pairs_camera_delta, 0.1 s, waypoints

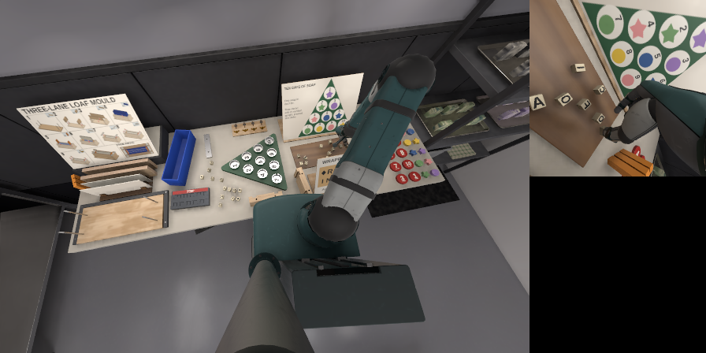R 427 -193 964, 46 44 77, -20 -79 57, 21, tips 15 22 124, 15 72 126, 6 43 74. Base. Head -3 68. Camera 893, 0 -37 -93

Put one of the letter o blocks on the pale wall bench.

position x=+6 y=+4 z=+9 rotation rx=+0.0 ry=+0.2 rz=+0.0 grip=+1 thumb thumb_x=+0 thumb_y=-1 thumb_z=+0 index index_x=+0 index_y=+0 index_z=+0 middle middle_x=+0 middle_y=+0 middle_z=+0 | base forward=+0 left=+0 turn_left=+0.0 | head pan=-0.7 tilt=-0.7
